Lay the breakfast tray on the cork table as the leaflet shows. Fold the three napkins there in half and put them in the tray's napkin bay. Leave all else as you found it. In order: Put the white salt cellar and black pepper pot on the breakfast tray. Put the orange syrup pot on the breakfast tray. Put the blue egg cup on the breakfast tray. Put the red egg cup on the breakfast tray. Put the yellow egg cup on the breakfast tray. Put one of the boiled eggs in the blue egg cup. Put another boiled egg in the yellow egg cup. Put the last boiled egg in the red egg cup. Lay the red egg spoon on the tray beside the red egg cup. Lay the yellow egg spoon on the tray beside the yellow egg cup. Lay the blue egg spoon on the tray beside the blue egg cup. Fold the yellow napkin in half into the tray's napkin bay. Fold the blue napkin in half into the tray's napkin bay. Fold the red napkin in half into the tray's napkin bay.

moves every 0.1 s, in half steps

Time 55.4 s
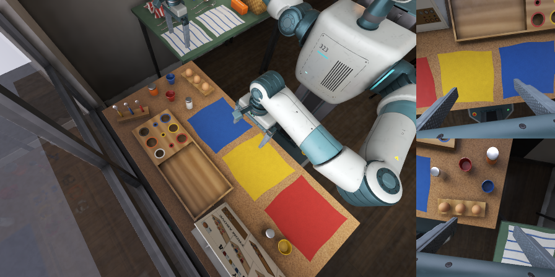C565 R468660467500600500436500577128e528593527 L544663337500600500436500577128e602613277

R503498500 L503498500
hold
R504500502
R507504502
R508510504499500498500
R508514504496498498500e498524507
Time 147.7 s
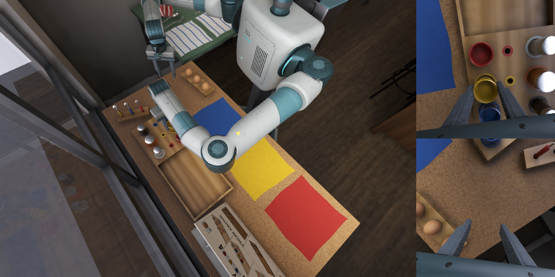C565 R449695439500600500400500509065e437634523 L459706369500600500423500436051e514634304

L502516499
L502514499
L502514499
L503510500
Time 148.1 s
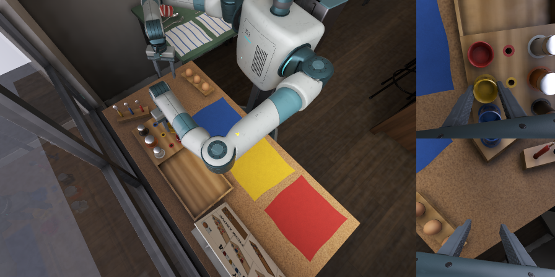C565 R449695439500600500400500509065e437634523 L459709369500600500423500436051e514636304

L503508500
hold
hold
hold
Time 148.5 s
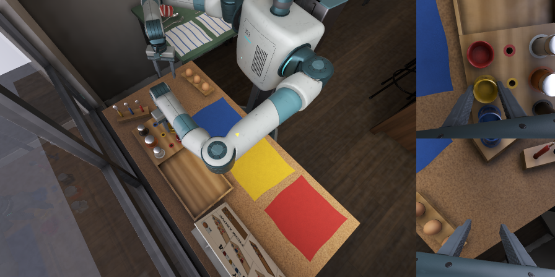C565 R449695439500600500400500509065e437634523 L459710369500600500423500436051e514637304

L504498499500500500515
hold
hold
L502498499
hold
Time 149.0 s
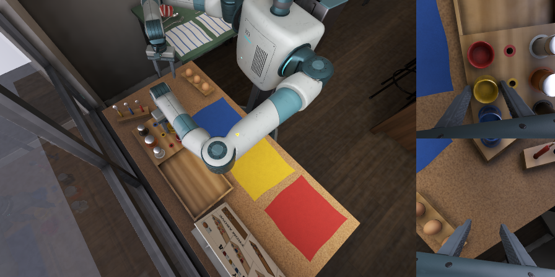C565 R449695439500600500400500509065e437634523 L459710369500600500423500436066e514637304

hold
hold
L503492500
L503486500
L503472500
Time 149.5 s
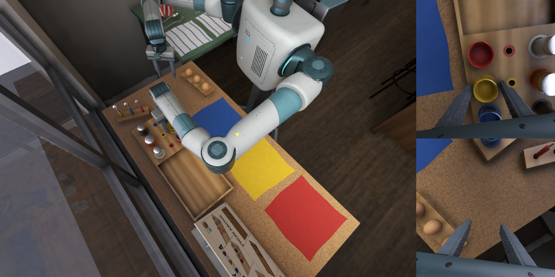C565 R449695439500600500400500509065e437634523 L459709369500600500423500436066e514636304

L503460500
L502442499
L505430496
L519418485
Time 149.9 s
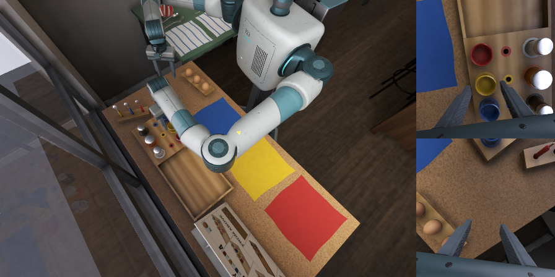C565 R449695439500600500400500509065e437634523 L459702369500600500423500436066e514631304

L534416469
L560432447500502500500
L580452426501504502500
L594472413502506499500
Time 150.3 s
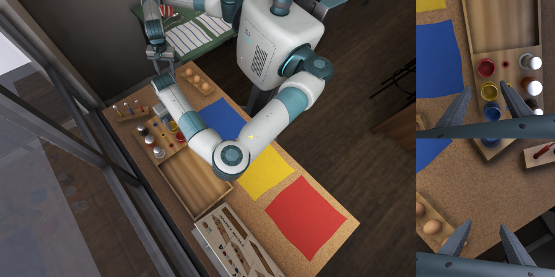C565 R449695439500600500400500509065e437634523 L469689360499600500422499437066e521625296

L600480406502506499500e602486417
L600484406500506497500
L602484407499506498500
L602486407499506498500
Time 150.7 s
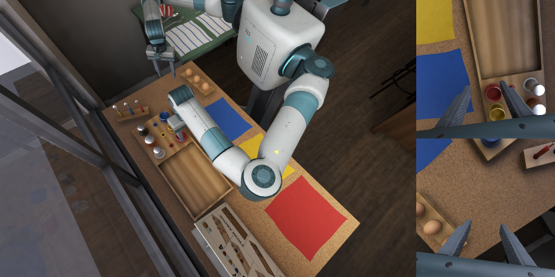C565 R449695439500600500400500509065e437634523 L485687344499600500420500440066e539623282

L602486407
L601486405502504499500
L602486407502504499500
L602486407502506499500e640496459
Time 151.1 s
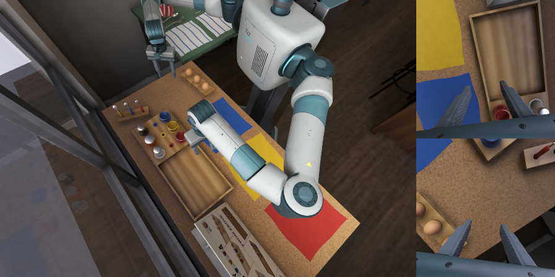C565 R449695439500600500400500509065e437634523 L502685328499600501418500442066e562622271

L601486408499506498500e639492467
L601486408499506498500e640494476
L599486409e645498482
L594486413499504498500e637498491
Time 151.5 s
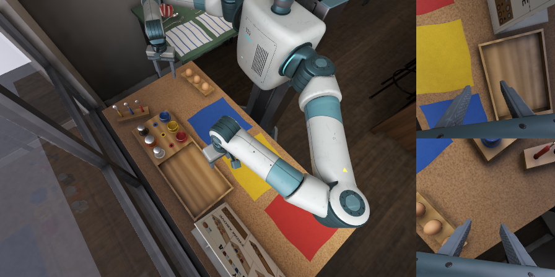C565 R449695439500600500400500509065e437634523 L518682312499600501417500445066e586621266

L589488419499504498500e627498498
L578488428499504498500
L568490438
L555492450500502500500
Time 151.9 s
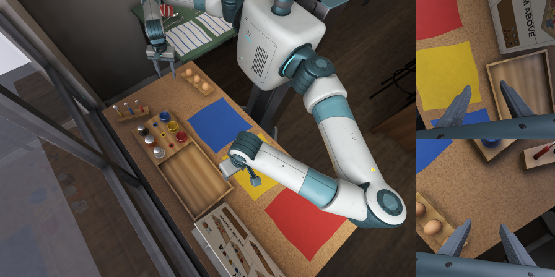C565 R449695439500600500400500509065e437634523 L531681300500600501416500446066e607621266

L544494462500502500500
L532494473
L521494481
L513496490
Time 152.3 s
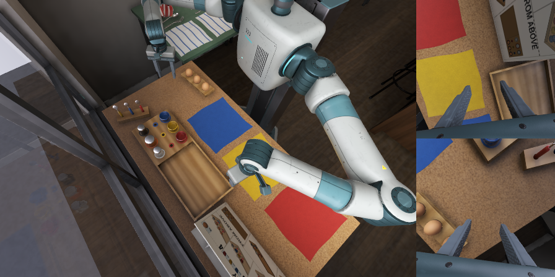C565 R449695439500600500400500509065e437634523 L536680296499600501415500447066e616622268

hold
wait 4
L500498503
L499498506
hold
